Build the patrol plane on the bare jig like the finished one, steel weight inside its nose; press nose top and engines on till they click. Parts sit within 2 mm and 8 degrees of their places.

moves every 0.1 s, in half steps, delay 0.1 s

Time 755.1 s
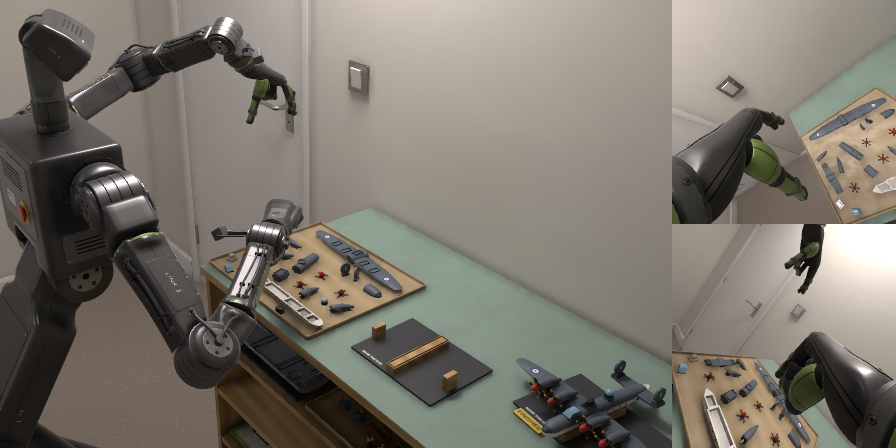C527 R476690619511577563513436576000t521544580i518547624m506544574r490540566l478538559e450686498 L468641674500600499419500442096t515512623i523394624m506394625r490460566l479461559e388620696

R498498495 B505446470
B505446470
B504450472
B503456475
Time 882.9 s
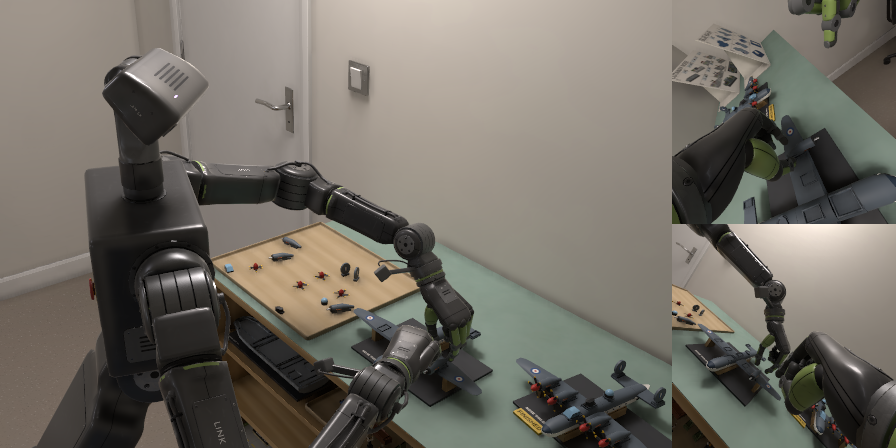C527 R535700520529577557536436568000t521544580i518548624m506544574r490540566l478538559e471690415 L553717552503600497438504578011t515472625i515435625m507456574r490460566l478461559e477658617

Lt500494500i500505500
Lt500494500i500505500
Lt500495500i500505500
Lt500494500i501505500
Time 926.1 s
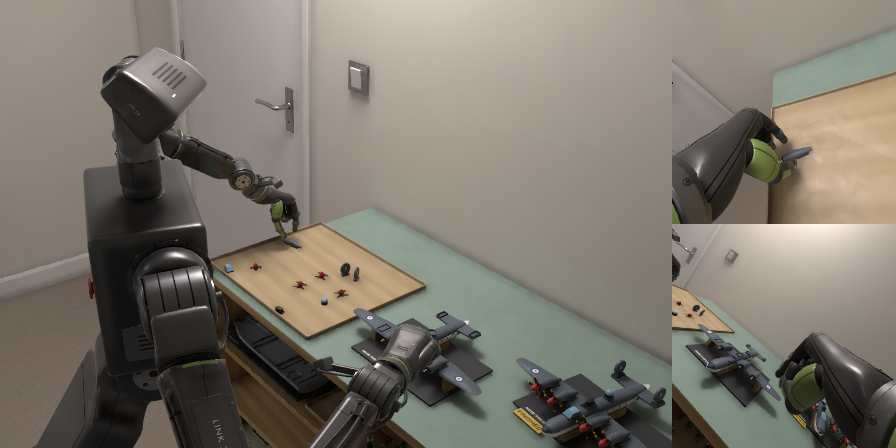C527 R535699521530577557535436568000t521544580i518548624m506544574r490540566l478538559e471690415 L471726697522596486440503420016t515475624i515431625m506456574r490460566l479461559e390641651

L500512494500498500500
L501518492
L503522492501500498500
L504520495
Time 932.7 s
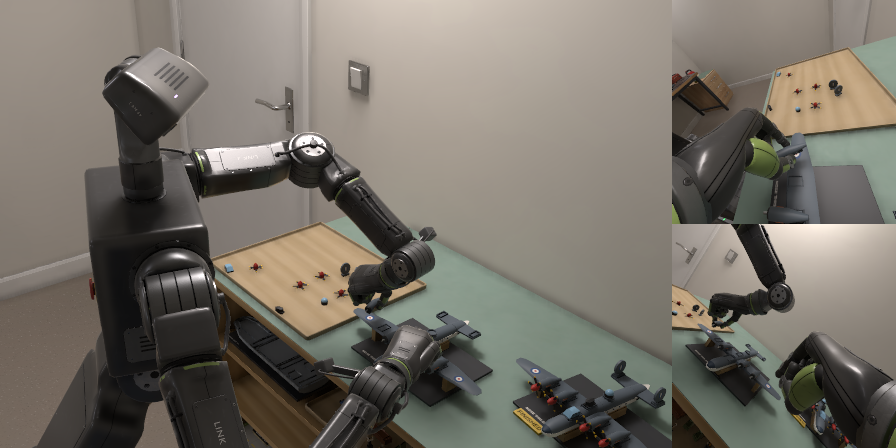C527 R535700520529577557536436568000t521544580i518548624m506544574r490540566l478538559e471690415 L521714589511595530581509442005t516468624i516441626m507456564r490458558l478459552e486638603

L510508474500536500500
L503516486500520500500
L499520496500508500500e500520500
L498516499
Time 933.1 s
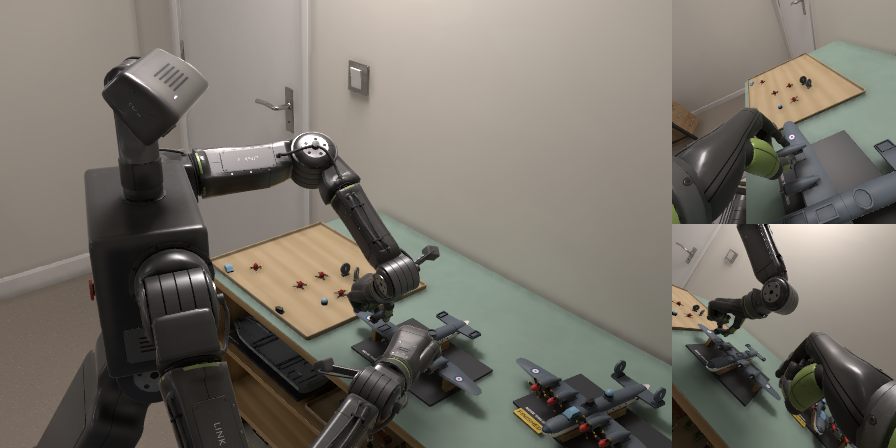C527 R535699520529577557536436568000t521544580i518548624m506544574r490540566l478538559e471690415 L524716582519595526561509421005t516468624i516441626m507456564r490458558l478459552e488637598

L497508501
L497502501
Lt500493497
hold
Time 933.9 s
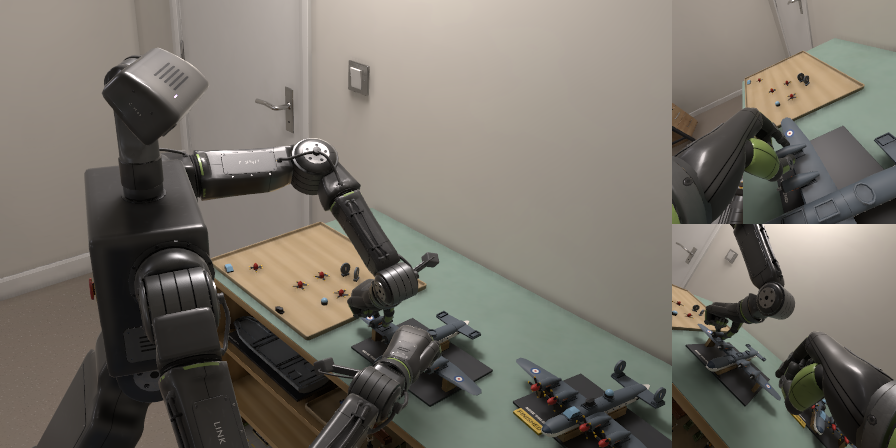C527 R535700520529577557536436568000t521544580i518548624m506544574r490540566l478538559e471690415 L524719582519595525560509421005t515468623i516441626m507456564r490458558l478459552e488639598

L494500504
hold
hold
hold
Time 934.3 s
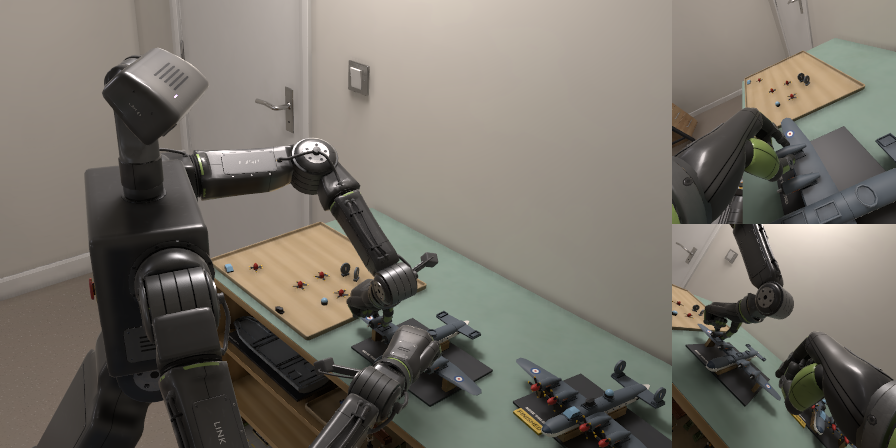C527 R535700520529577557536436568000t521544580i518548624m506544574r490540566l478538559e471690415 L523719582519595526560509421005t515468623i516441626m507456564r490458558l478459552e488639599

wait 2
L499502502497498501500
L499504502496496505500
L499506502494496506500
L497506501494496504500
L497504501497496503500
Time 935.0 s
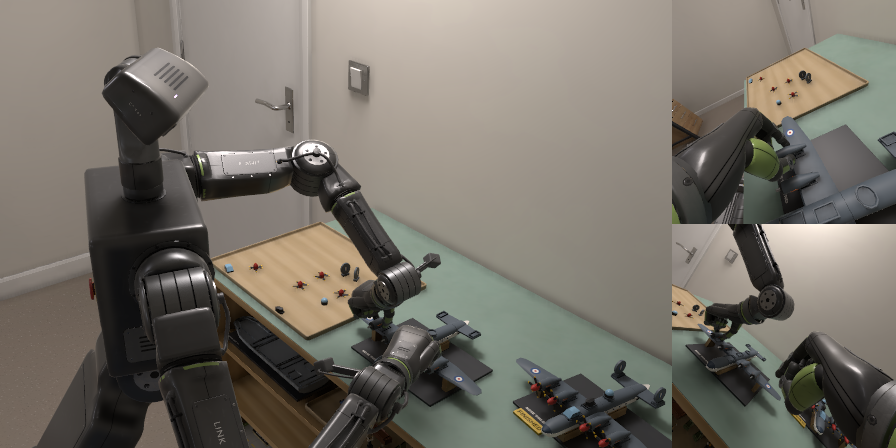C527 R535700520529577557536436568000t521544580i518548624m506544574r490540566l478538559e471690415 L524720582515596523562509422005t515468623i516441626m507456564r490458558l478459552e488641599

L497500501
hold
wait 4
L497498501501500498500
L497500501
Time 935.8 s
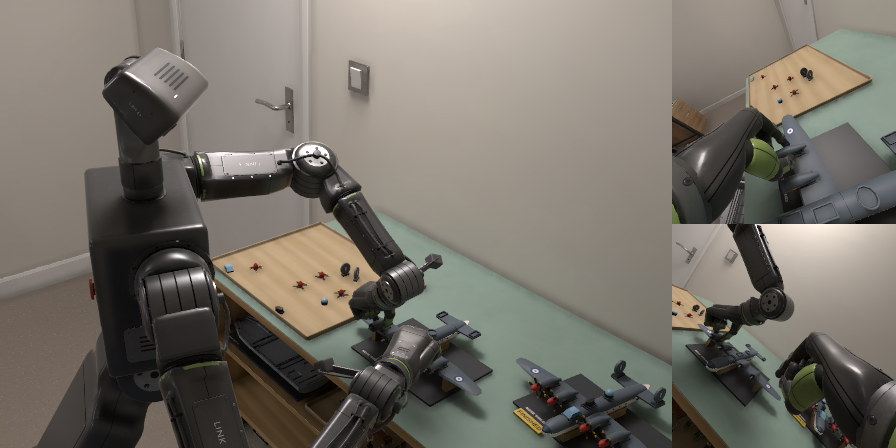C527 R535700520529577557536436568000t521544580i518548624m506544574r490540566l478538559e471690415 L523721582514597522563509423005t515468623i516441626m507456564r490458558l478459552e488641599

L497504501
L497506501
L497504501
hold
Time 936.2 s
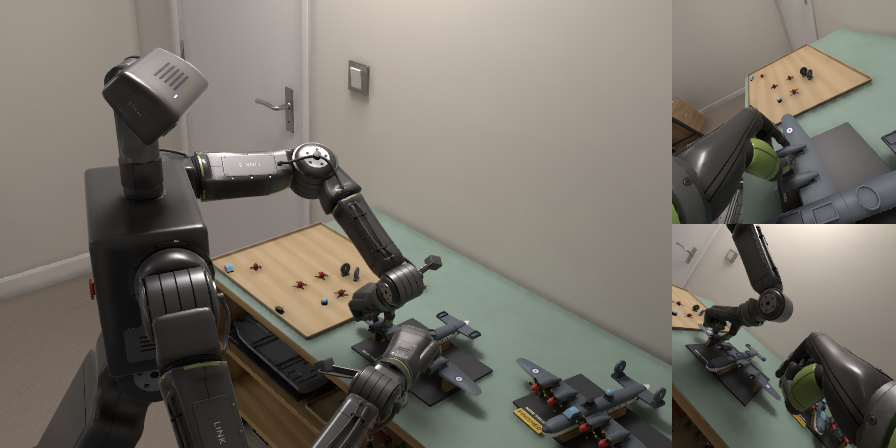C527 R535700520529577557536436568000t521544580i518548624m506544574r490540566l478538559e471690415 L523722582514596523563509423005t515468623i516441626m507456564r490458558l478459552e488642598

hold
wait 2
Lt500497499i501504499
Lt500501500i500501500
L497496501t500502500i500498500
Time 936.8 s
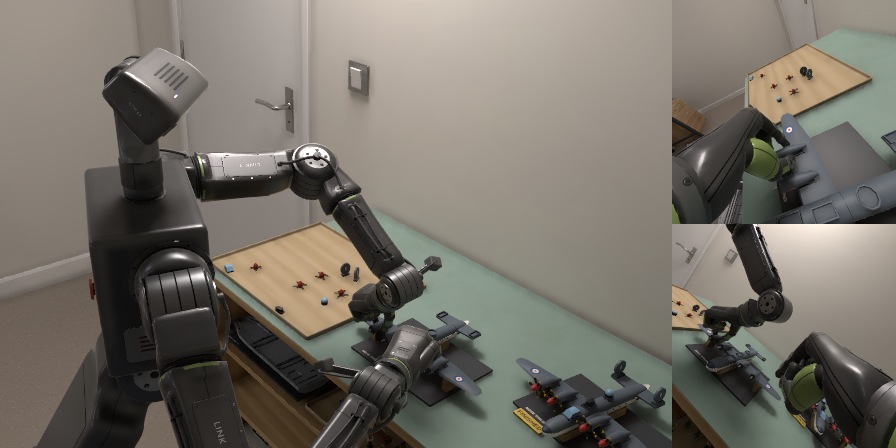C527 R535700520529577557536436568000t521544580i518548624m506544574r490540566l478538559e471690415 L523722582514596523563509423005t515468623i516441626m507456564r490458558l478459552e488642598

L497494501t500503500i499496500
L503484503
L507478505t500501500i499496500m500500501r500500501l500500501
L505482504t500499501i500497500m500501505r500500502e501484496
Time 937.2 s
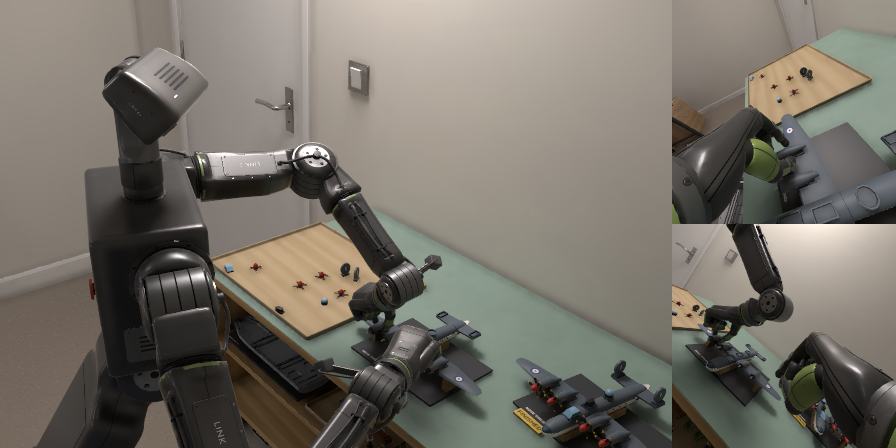C527 R535700520529577557536436568000t521544580i518548624m506544574r490540566l478538559e471690415 L524720583514596523563509423010t515471623i515437626m507456564r490458558l478459552e488641599

Lt500500501m500500504l501503503e505488491
Lm500500503r500503504l501502504
L497498501m500500502r500503504l500501502
Lm500500502l500500502
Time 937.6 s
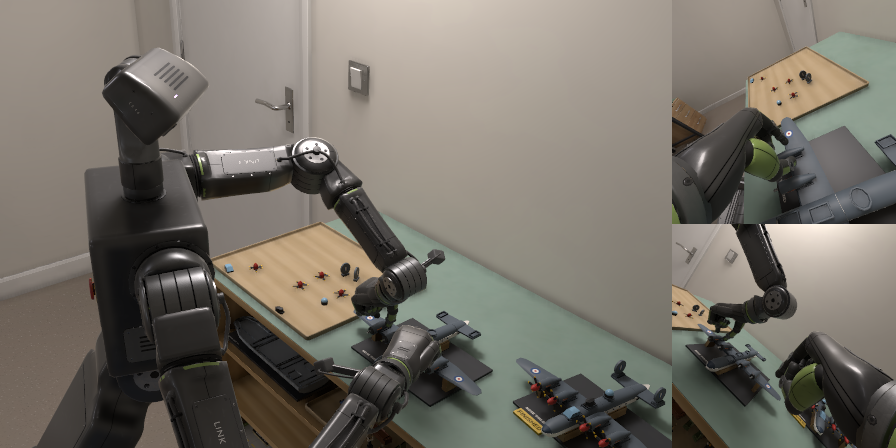C527 R535700520529577557536436568000t521544580i518548624m506544574r490540566l478538559e471690415 L525718583514596523563509423011t515471624i515435626m507456569r490460562l479461556e488639598

Lm500500502r500500502l500500502
L497498501500498500500t500495500i500506500m499500505r500499503l501500503
L497492501500494500500
L498486499500488500500t500495500i501507500m500500503
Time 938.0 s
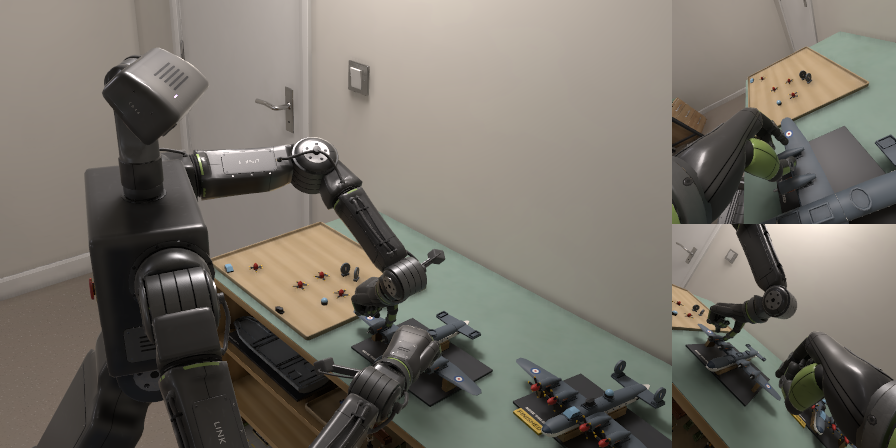C527 R535700520529577557536436568000t521544580i518548624m506544574r490540566l478538559e471690415 L525718583514596523564509424007t515469625i515437626m506457573r491461565l479461558e488639598

L498474499500482500500t500495500i501507500l500500501
L497468501500474500500t500496500i501507500
L499474502498468499500t500495500i501507499
L501484503496464501500t500495500
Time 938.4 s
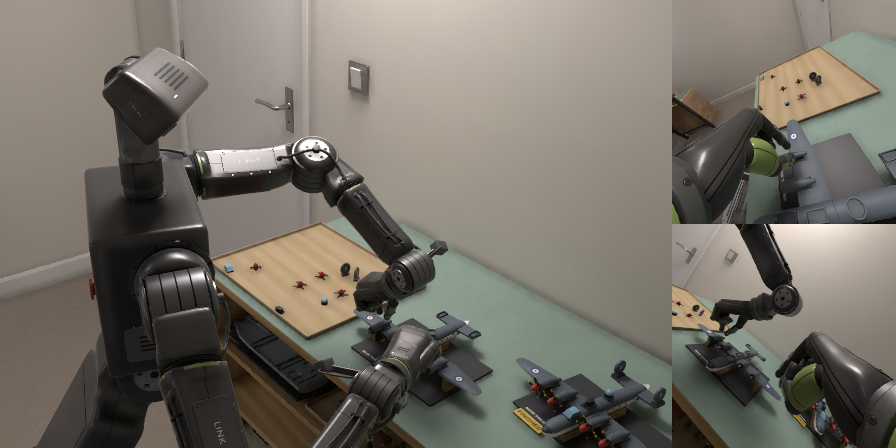C527 R535700520529577557536436568000t521544580i518548624m506544574r490540566l478538559e471690415 L525713583510596525575509435000t515464625i516446626m506457575r490460566l479461560e488638597

L501492504496458501500t500495500e507512486
L501496504496450501500t500497500
L501498504496444501500t501489496i502512496m500500498r500500499l500500499
L501498504494440500500t500495498i500506498m500500497r500500497l500500497
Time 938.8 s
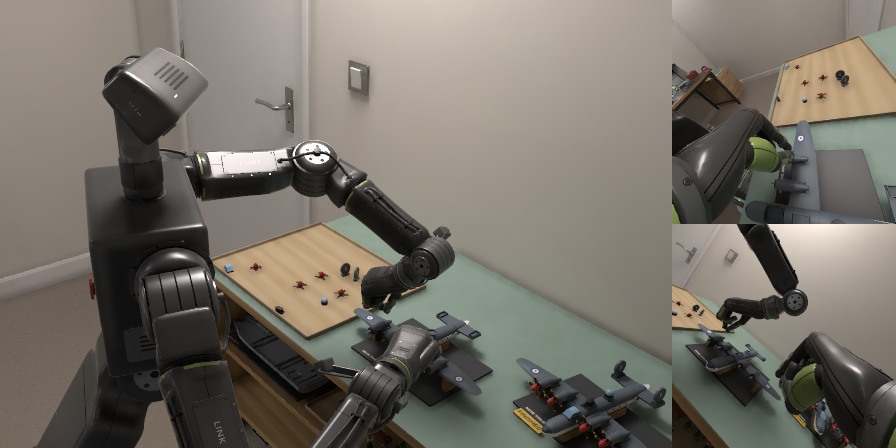C527 R535700520529577557536436568000t521544580i518548624m506544574r490540566l478538559e471690415 L525712583501597523593508463000t515460625i517448626m506457574r490460566l479461560e488642596

L502498505492434497500i500506498m500500497
L502498507492428497500i500503499m500500497r500500497l500500497
L500498506494426498500t500495499i500499500r499499499l500500499e497518509
L498500506495426496500t500496499m500500501r499499501l500500501
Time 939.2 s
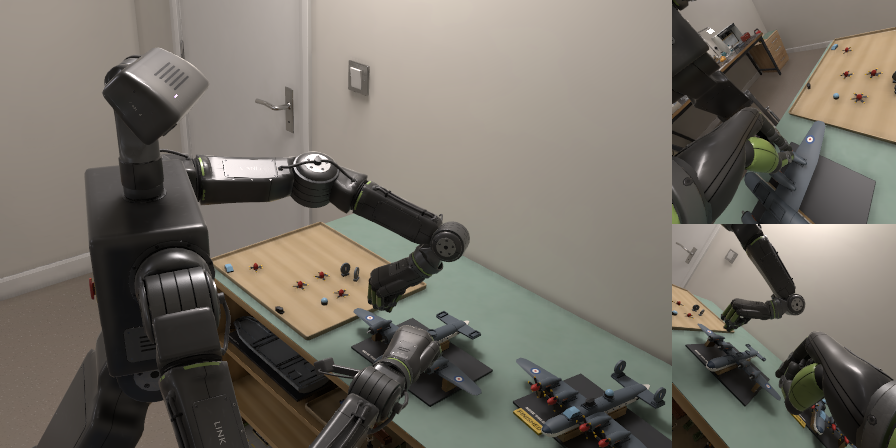C527 R535700520529577557536436568000t521544580i518548624m506544574r490540566l478538559e471690415 L526712584492598517600507505000t515462625i517451625m507456571r491460563l479461557e488646596

L501498504496428494500
L500498506496426494500t500497499i500499500m500500503r500500502l501500502
L498500506496426494500r500500502e471502568
L498500506496426494500l500500501
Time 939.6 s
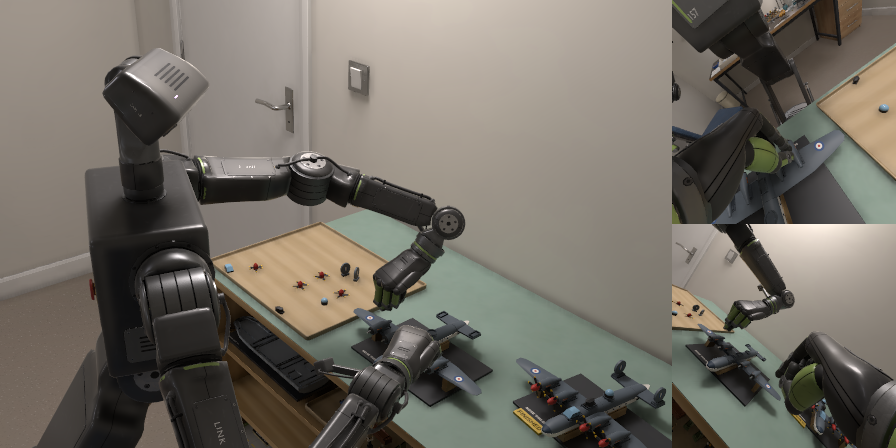C527 R535700520529577557536436568000t521544580i518548624m506544574r490540566l478538559e471690415 L526712584488599507578505562000t515462625i517450625m506457573r490460564l479461558e483648609

L498498506496426492500l500500501e453492581
L497498503496426492500t500496499
L497496503498426493500
L497500503498426493500e437494573
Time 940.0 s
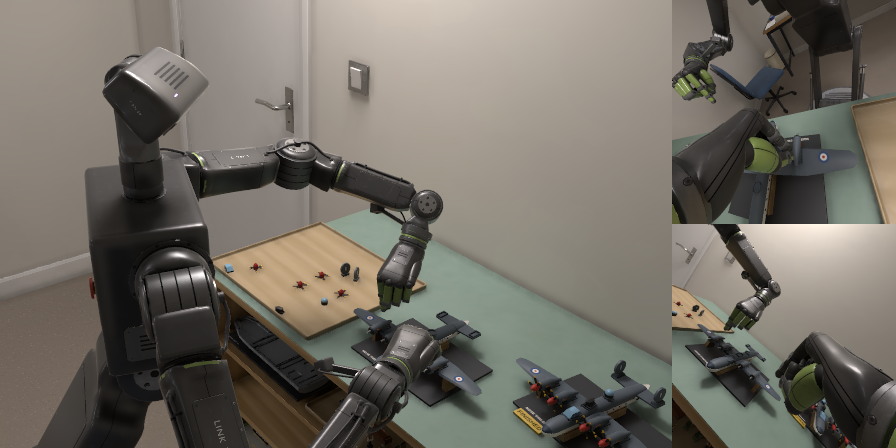C527 R535699520529577557535436568000t521544580i518548624m506544574r490540566l478538559e470689415 L527712585490600499534504594000t515462625i517450625m506457573r490459566l479461559e472647627

L499498504501426492500
L497498503503426492500
L497496501503428492500e445474546
L499498502502430494500m500500501
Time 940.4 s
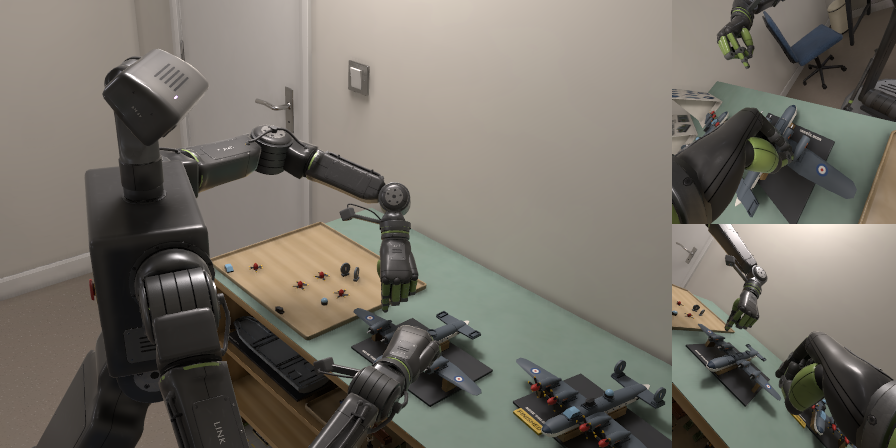C527 R535699520529577557535436568000t521544580i518548624m506544574r490540566l478538559e471690415 L527712585496600497480502598000t514462625i517450625m506457573r490459566l479461559e459643639

L499500502502440494500t500497499
L498506499501452496500
L498512499501468496500e497480501
L498518499501482498500t500496499e500490500
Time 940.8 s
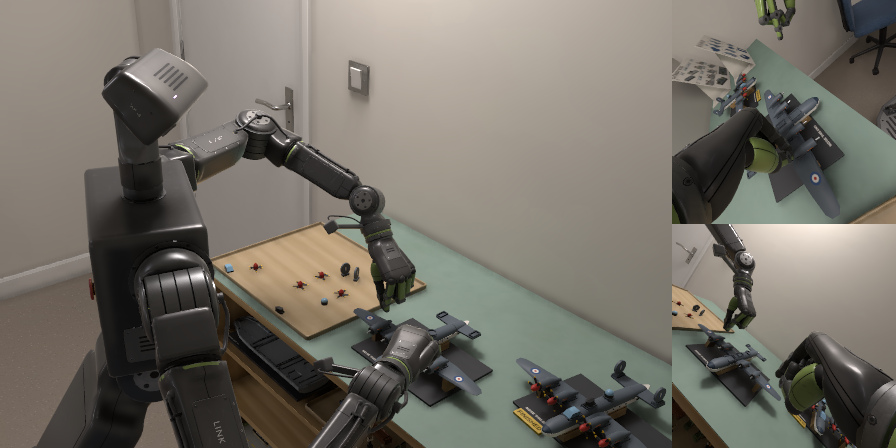C527 R535699520529577557536436568000t521544580i518548624m506544574r490540566l478538559e471690415 L527713586500600498446502584000t514462625i517450625m506457574r490459566l479461559e454638642

L498516499e503500499
L500510500
L500506500
hold
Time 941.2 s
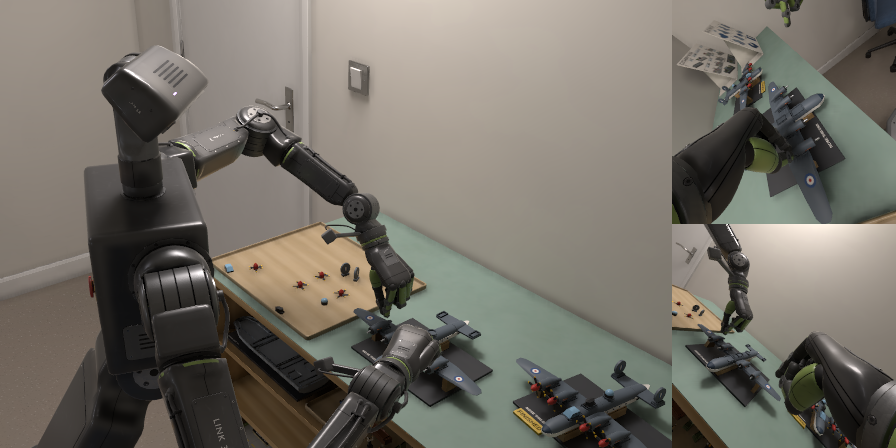C527 R535699520529577557535436568000t521544580i518548624m506544574r490540566l478538559e471689415 L527716586501600498439502579000t514462625i517450625m506457574r490459566l479461559e455637642

Lt500497499
Li500498500
hold
Lt500496499i500499500
Lm500500499
hold
hold
Li500498500
Lt500497499
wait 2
Lt500496499
Li500499500
L496498499
hold
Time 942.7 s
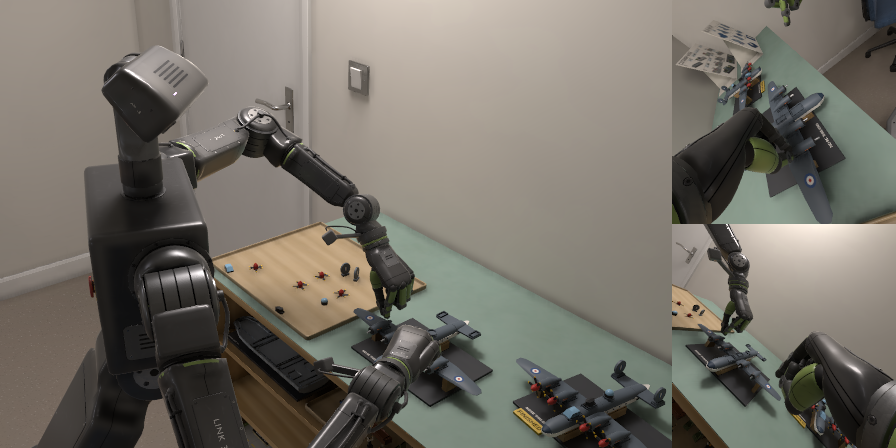C527 R535700520529577557536436568000t521544580i518548624m506544574r490540566l478538559e470689415 L527717586501600498439502579000t514462625i517450625m506457573r490459566l479461559e455638642

L498498499i500498500
Lt500497499
hold
hold
hold
hold
Lt501496499i500499500r500500499
Ll500500499
Lt500496499
hold
Li500498500
hold
hold
Lt500497499
hold
hold
Lt500496499
hold
hold
hold
hold
Lt500497499
hold
hold
Lt500496499
hold
Lm500500499
hold
Lt500497499
hold
hold
hold
Lt500496499
hold
hold
hold
hold
Lt500497499
hold
hold
Lt500496499
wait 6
Lt500497499
hold
hold
hold
hold
hold
Lr500500499
hold
hold
hold
hold
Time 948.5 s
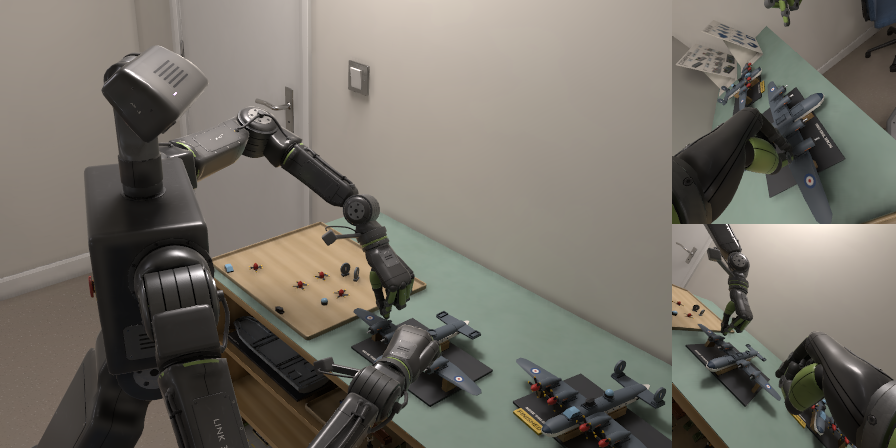C527 R535700520529577557536436568000t521544580i518548624m506544574r490540566l478538559e470689415 L527717585501600498439502579000t514462625i518451625m507457572r490460564l478461558e455638642

hold
L496502499
L494506498
L494506498
L496502501
L497502501
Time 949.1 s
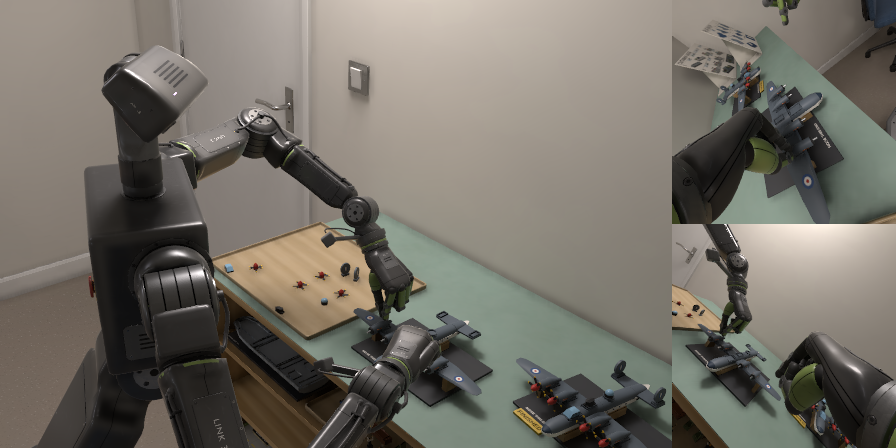C527 R535700520529577557536436568000t521544580i518548624m506544574r490540566l478538559e470689415 L527718585501600498439502579000t514462625i518451625m507457572r490460564l478461558e455638642

L497504501
L498512499
L496518501t501494498i501503499m500500498r500500499l501500499
L493524502m500500497r500499498l501500498
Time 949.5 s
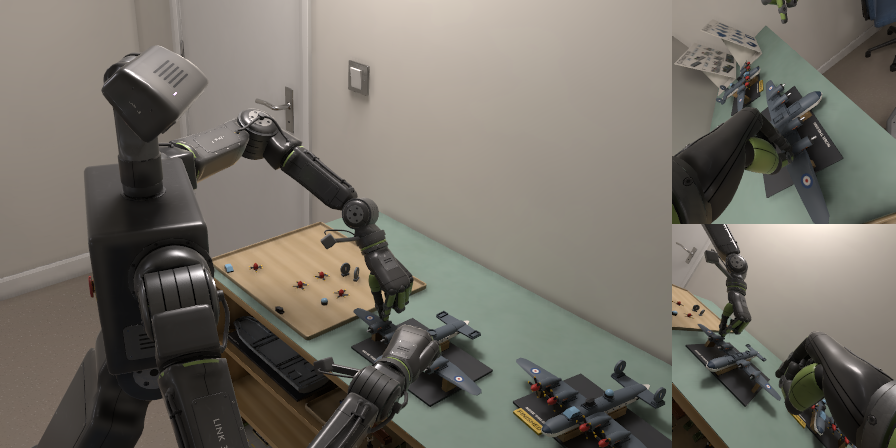C527 R535699520529577557536436568000t521544580i518548624m506544574r490540566l478538559e470689415 L527719585502600498439503579000t514462625i518451625m507457572r490460564l478461558e455639642

L492530504r500499498
L490530505i500501499m500500498r500499498l500499498
L487526506t501490497i500504498r500500499l500500499
L487516506m500500501
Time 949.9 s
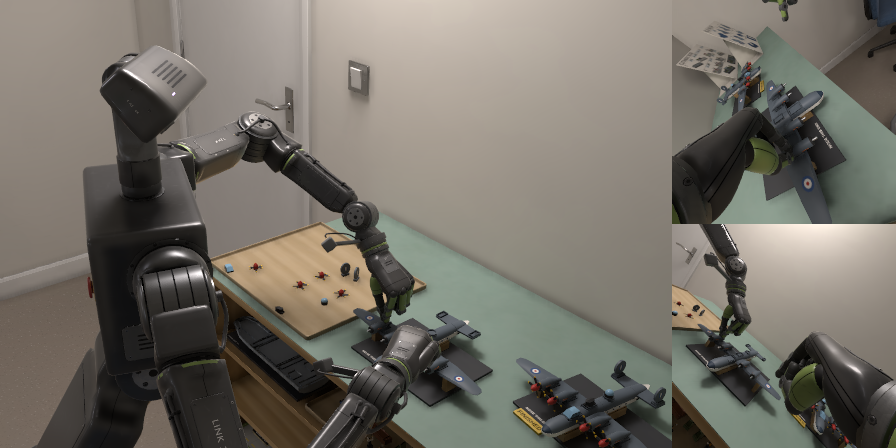C527 R535699520530577557535436568000t521544580i518548624m506544574r490540566l478538559e471689415 L528720585503600498439504579000t514463625i518453624m507456569r490459562l479460556e455641642

L490504505t501489497r500500501l500500501
L490490503i501505498r500500501
Re500502500 L490482503t502489497e497482501
L493482502
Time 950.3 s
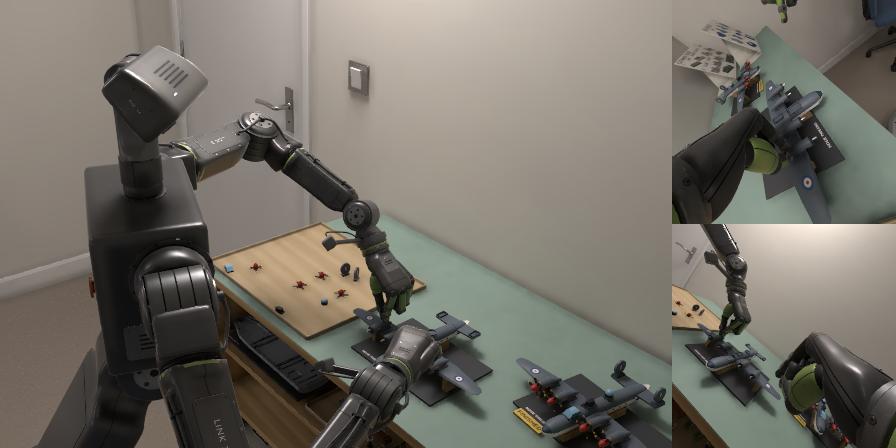C527 R535700520529577557536436568000t521544580i518548624m506544574r490540566l478538559e471689415 L527719585501600498439502579000t514462625i519452624m507457570r490459562l478460556e455638642

Lt502492499i499500500m500500501r500500501l501500501
hold
Lt501494499i498499500m500500502r500501502
Lt501496499i499499500m500500502l500501501
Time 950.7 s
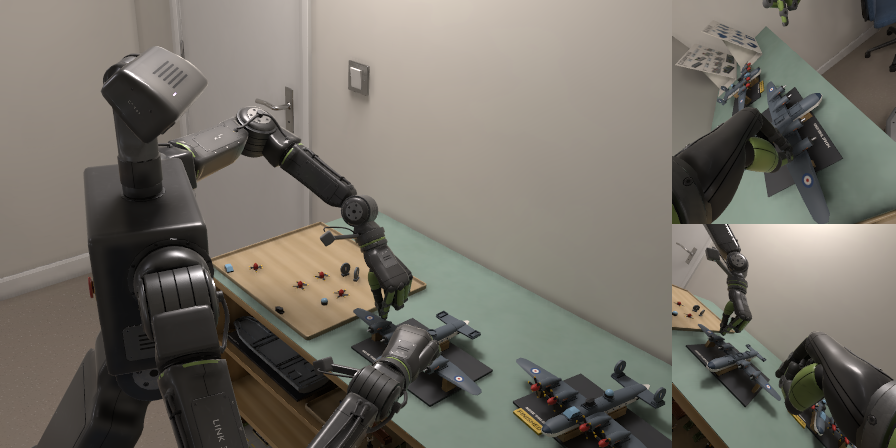C527 R535699520529577557535436568000t521544580i518548624m506544574r490540566l478538559e471689415 L527717585501600498439502579000t514461625i518450625m506457571r490459563l479460557e454638642

Lt501497499i500499500m500500502r500501502l500501502
L498498499t501497499
Li500499500m500500501r500500501
hold
Lt501497499
hold
Li500498500
hold
Lm500500501
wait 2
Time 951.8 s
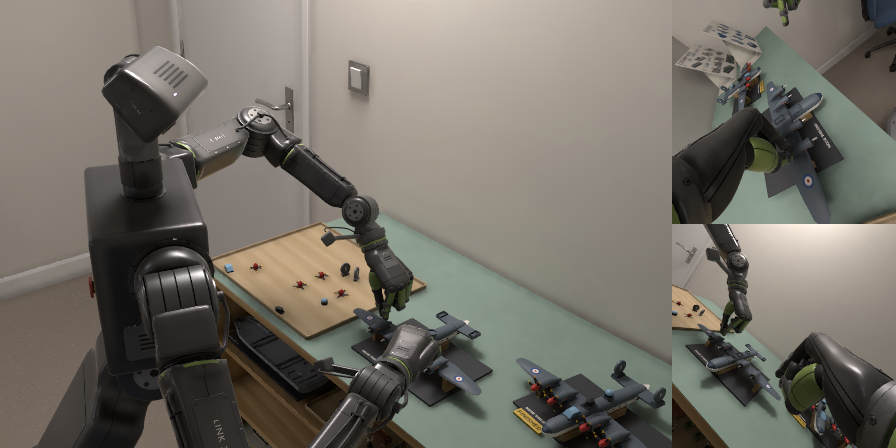C527 R535700520529577557536436568000t521544580i518548624m506544574r490540566l478538559e470689415 L527717585501600498439502579000t514461625i517450625m506457574r490460566l479461559e455638642

hold
hold
hold
hold
hold
hold
hold
hold
Lt501497499
hold
hold
hold
Lt501496499
Lm500500499
hold
hold
hold
hold
hold
Lt501497499
hold
hold
Lt501496499i500499500
hold
hold
hold
Li500498500
hold
hold
hold
hold
Lt501497499
hold
hold
Lt501496499
Lr500500499l500500499
Lm500500499
hold
hold
hold
hold
hold
hold
hold
hold
Lt501497499
Li500498500
hold
Lt501496499
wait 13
Lt500497499
hold
hold
L498494499t501498499i500496501
L498488499t501505500i500490502
L498484499t501511500i499483502m500500501r500500501l500500501
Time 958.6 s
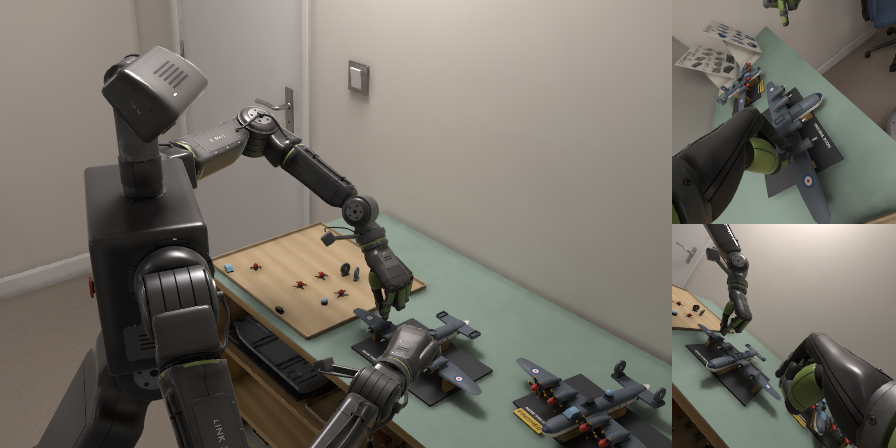C527 R535700520529577557536436568000t521544580i518548624m506544574r490540566l478538559e470689415 L527717585501600498439502579000t514462624i518450625m506457573r490460565l478461558e454637642

L497484501t501512500i498482501
L497484501i498489499
L496482501500498500500t500503500m500500501
L489486507500496500500i499500499
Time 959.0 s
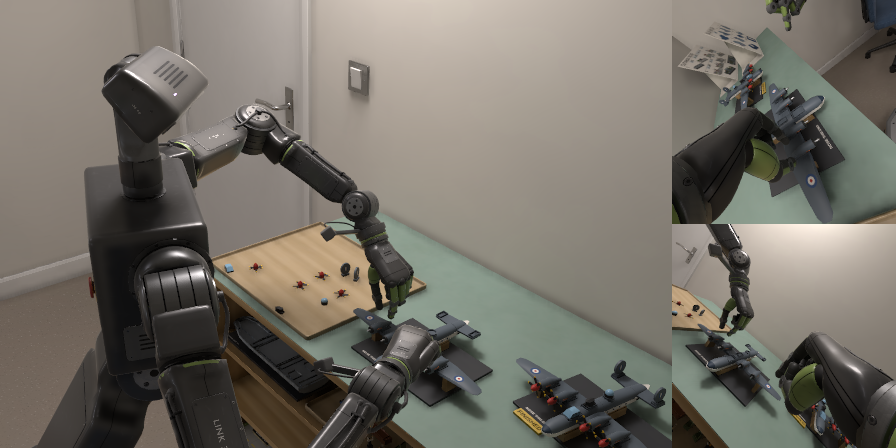C527 R535700520529577557536436568000t521544580i518548624m506544574r490540566l478538559e470689415 L527713585501600498439502579014t515474624i516433626m507457574r490460566l478461559e454635643

L477492517500492500500
L457498536500484500500t500499500
L437498550500476500500
L417498564498468499500e393506544
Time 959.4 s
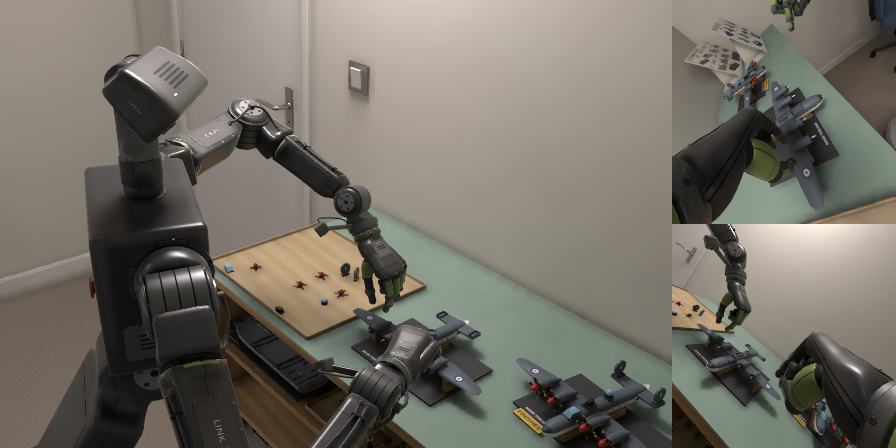C527 R535700520529577557536436568000t521544580i518548624m506544574r490540566l478538559e470689415 L521712591501600499432502573013t515473624i516434626m507457574r490460566l478461559e444632647

L406498572498464499500e370520542
L401500579500462500500e361524530
L402498577500460500500t500499500e355530518
L404496578500460500500
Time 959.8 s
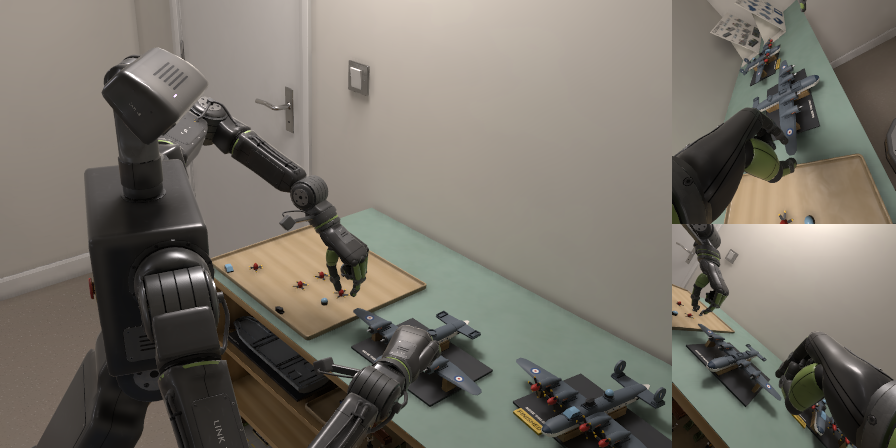C527 R535699521529577557535436568000t521544580i518548624m506544574r490540566l478538559e471690415 L501712607502600499415503552013t515473624i516434626m507457574r490460566l478461559e414638654

L403500580499460502500
L403500580499462502500
L401498579500462500500
L401498579502460501500e367524443
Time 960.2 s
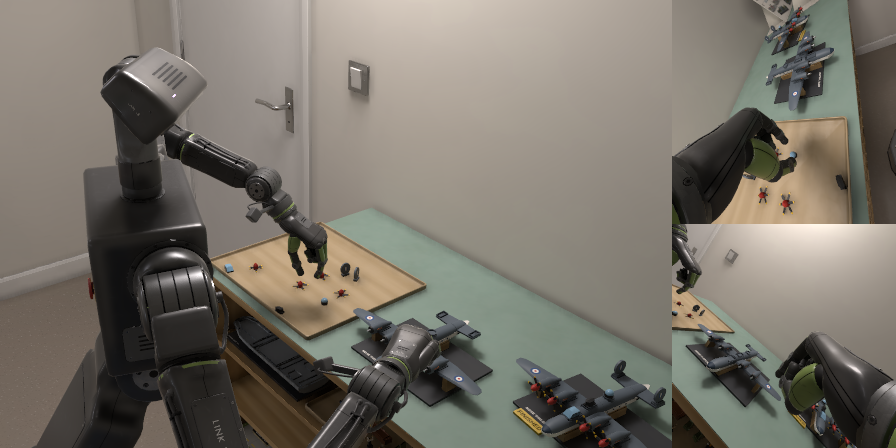C527 R535699521529577557536436568000t521544580i518548624m506544574r490540566l478538559e471690415 L483712622503600498404503529012t515472624i516434626m507457574r490460566l478461559e390641651

L401500579502460501500e382524433
L404502578500462500500e396516430
L404504578500462500500e413506430
L403512580499460502500e427504433
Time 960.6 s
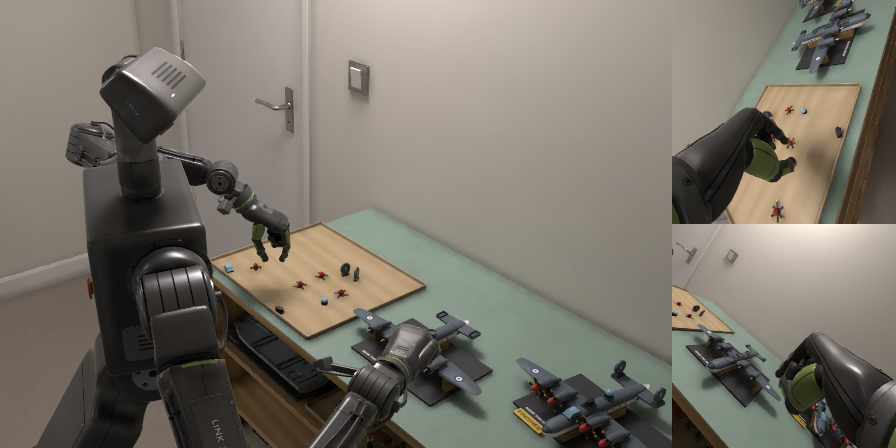C527 R534699521530577557535436568000t521544580i518548624m506544574r490540566l478538559e471690415 L460713642504600500400504496012t515472624i516434626m507457574r490460566l478461559e359646634

L405522578499460502500e442508438
L415538571502466501500
L428548559502472501500
L448548543502478501500
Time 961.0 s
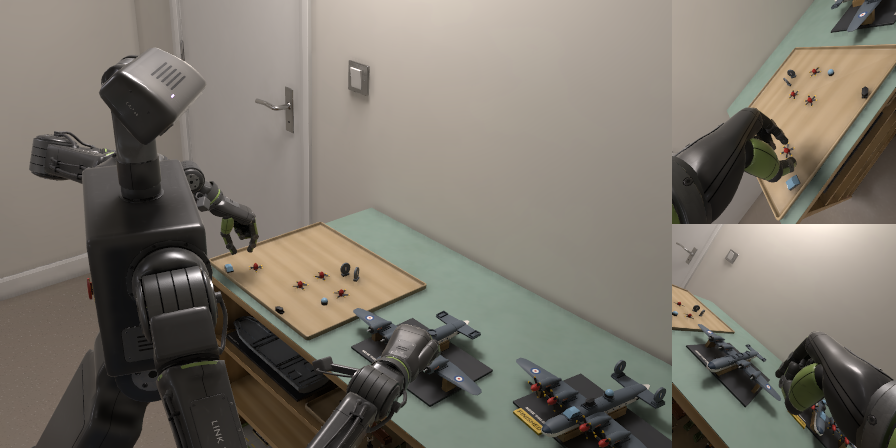C527 R534699520530577557535436568000t521544580i518548624m506544574r490540566l478538559e471690415 L440719658504600501405504470012t515472624i516434626m507457574r490460566l478461559e349647624

L467540526500486500500
L485528512500494500500e501512498
L496516505
L502506501
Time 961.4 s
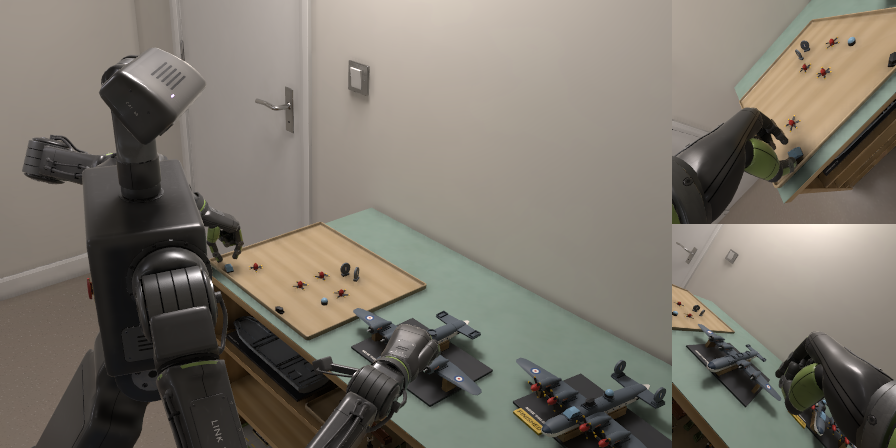C527 R534699521530577557535436568000t521544580i518548624m506544574r490540566l478538559e471690415 L434727663504600501408504461012t515472624i516434626m507457574r490460566l478461559e349648623

hold
hold
hold
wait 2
L503498497
